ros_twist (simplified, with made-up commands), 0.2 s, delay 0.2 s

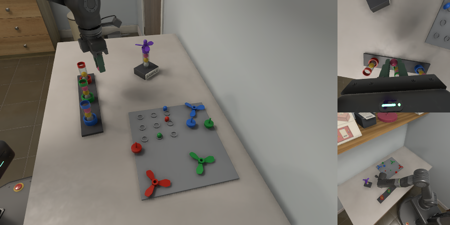R 419 387 129, 3 2 -100, 59 -81 0, 21. Base. Camera 670 -244 573, 1 69 -72, 100 4 5

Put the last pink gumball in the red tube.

twist: {linear: {x: -0.172, y: 0.097, z: -0.018}, angular: {x: -0.02, y: 0.04, z: 0.00}}
gripper: {position: 0.017}
cmd_vel: {linear: {x: 0.000, y: 0.000}, angular: {z: 0.00}}
